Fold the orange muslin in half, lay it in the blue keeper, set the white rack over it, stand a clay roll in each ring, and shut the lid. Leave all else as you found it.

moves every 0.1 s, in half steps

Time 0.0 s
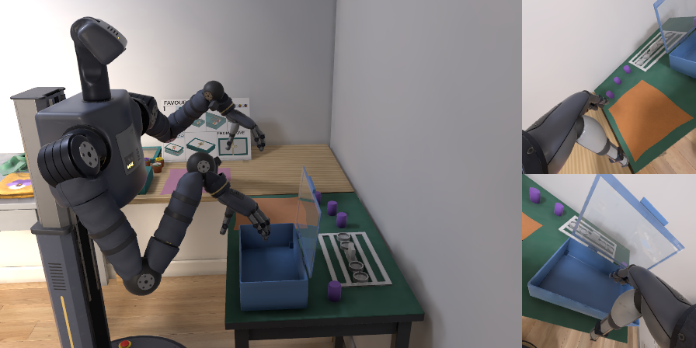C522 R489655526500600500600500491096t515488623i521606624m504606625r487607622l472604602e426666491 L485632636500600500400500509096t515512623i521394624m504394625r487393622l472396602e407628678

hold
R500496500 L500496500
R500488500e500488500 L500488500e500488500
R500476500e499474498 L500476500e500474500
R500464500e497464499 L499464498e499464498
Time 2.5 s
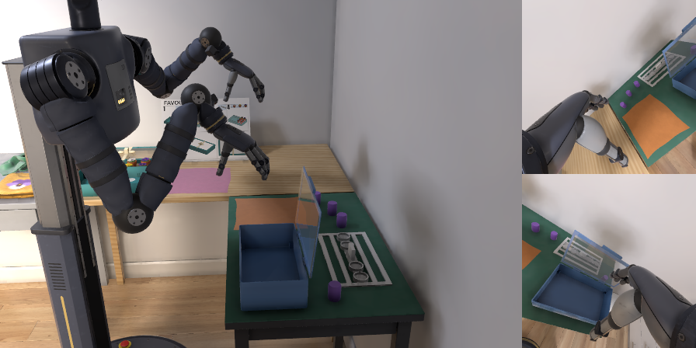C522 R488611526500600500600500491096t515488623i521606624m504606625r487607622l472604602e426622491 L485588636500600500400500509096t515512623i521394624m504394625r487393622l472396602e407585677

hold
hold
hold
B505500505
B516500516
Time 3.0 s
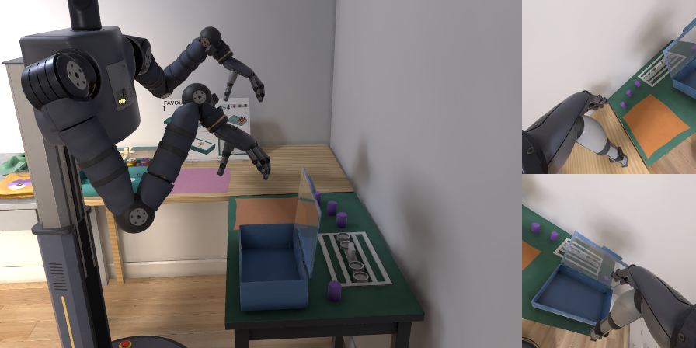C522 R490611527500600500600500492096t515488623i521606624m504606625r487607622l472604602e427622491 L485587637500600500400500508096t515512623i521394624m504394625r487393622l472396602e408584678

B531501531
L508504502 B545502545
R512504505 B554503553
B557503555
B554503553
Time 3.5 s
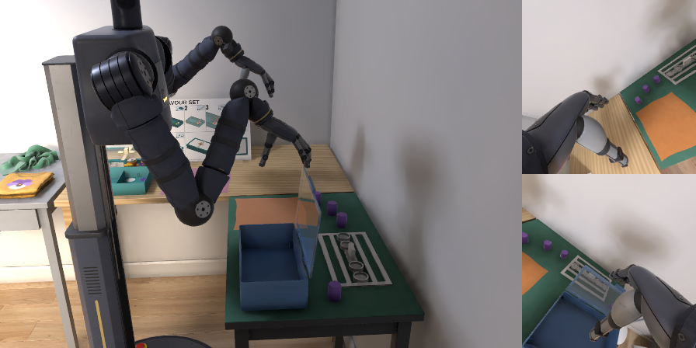C522 R519611547500600500600500510096t515488623i521606624m504606625r487607622l472604602e460622500 L495588654500600500400500490096t515512623i521394624m504394625r487393622l472396602e410585680

B547502547
B536501535
R494498497 B521501520
L495496496
R492496493 L494496494
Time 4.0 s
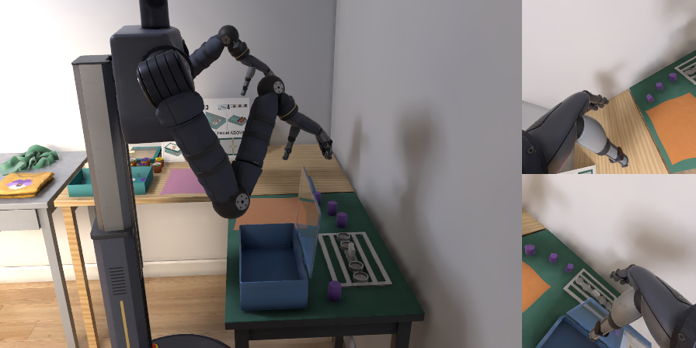C522 R532611559500600500598500519096t515488623i521606624m504606625r487607622l472604602e481622508 L498588663500600500402500481096t515512623i521394624m504394625r487393622l472396602e411585682

hold
hold
R505502502
hold
hold
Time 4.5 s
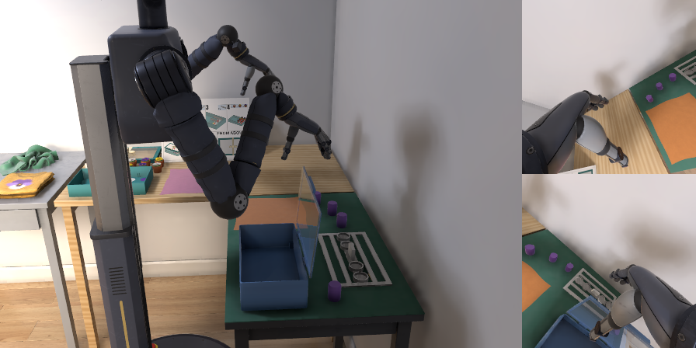C522 R532611559500600500598500519096t515488623i521606624m504606625r487607622l472604602e481622508 L498588663500600500402500481096t515512623i521394624m504394625r487393622l472396602e411584682

hold
hold
Lr500501500
Li501500500m501500500r500518501l500505503
Li502500500r501547490l503533506
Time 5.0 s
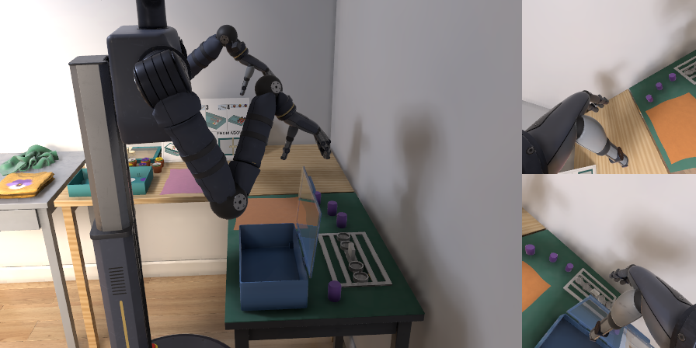C522 R531611559500600500598500519096t515488623i521606624m504606625r487607622l472604602e481622508 L498588663500600500402500481096t515512623i522395624m504394625r488405623l472399604e411584682

Li502500500m502500500r502562461l507560489
Lr502544450l507557460
Lr501517458l502529455
Ll501505473
Lr501500493l501499492
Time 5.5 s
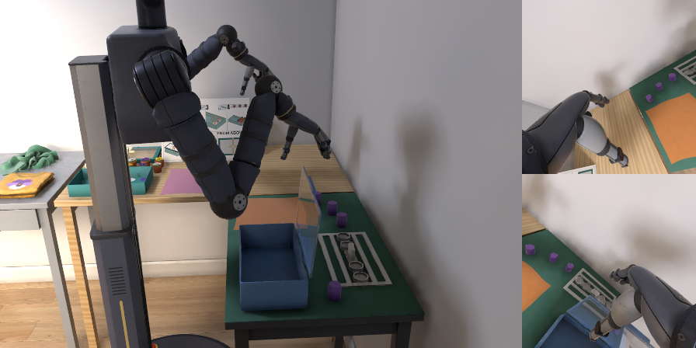C522 R531611559500600500598500519096t515488623i521606624m504606625r487607622l472604602e481622508 L498588663500600500402500481096t515512623i523394624m506394625r489459568l478461564e411584682

Ll501500498
Rr500499500 Ll501500498
Ri501500500m501500500r500482501l500495503 Lr500500499l500500498
Ri502500500r501452490l503467506 Ll500500498
Ri502500500m502500500r502438461l507440489
Rr502457449l507443460 Ll500500499
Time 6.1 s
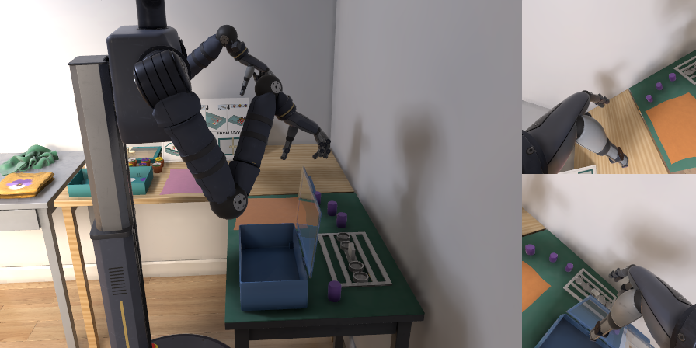C522 R531611559500600500598500519096t515488623i523605624m505606625r488557609l476568607e481622508 L498588663500600500402500481096t515512623i523394624m506394625r490460566l479462561e411584682

Rr501483462l502471455 Ll500499499
Rr501498481l500496471
Rl500502489
R499502503t500503501i500494501m500497500r500500495l501500496 L500502500t500497501i500506501m500503500
R493512520499498494500t500505501i500492501m500495500 L504514500498502501500t500495501i500508501m500505500
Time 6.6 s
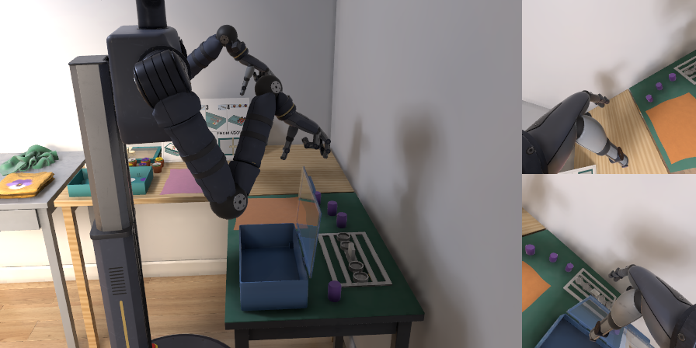C522 R531611559500600500598500519096t515488623i523604625m506606625r490540567l478539561e481622508 L498588663500600500402500481096t515512623i523396625m506394625r490460566l478461560e411585682

R484526541498498488500i501493501m500495500 L506532499495506503500i501507501m500505500
R476544559497498483500t500506501m500495500 L508552498492510502500t500494501m500505500
R471558571499498482500t500505500m500495500 L510568497492512502500t500495500m500505500
R467568571498498485500t500504501i500499500m500499500 L511578491496512500500t500494501i500502500m500502500l500500499
R467572567t500510501i499495500m500496500r500501498l500500498 L511584487498514501500t500498500i500501500m500502500
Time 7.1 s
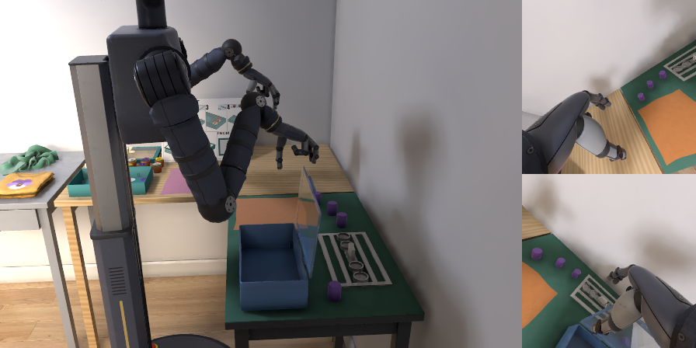C522 R525624574514599497597487521086t515497625i524597626m506598625r490540566l479539560e472625508 L500603662498600495401497490085t515503625i524404626m506402625r490460566l478461560e408591677

R470578561499500498500t500502500i499500500m500499500r500501500l500500499e474506510 L510590481502514499500t500494501i499503500m500504500
R470582553499502503500t500507500i500498500m500495500r500500499l500500499e497500502 L511594478503514496500t500501500i500499500m500501500l501500500
R468584545503502505500t500495499i500502500m501500500r500500501l501500501e497500499 L511596475503514496500
R470582540505502509500e497502499 L510598474503514496500t500503499
R470582536506500510500m500502500e502500499 L510598474504512495500
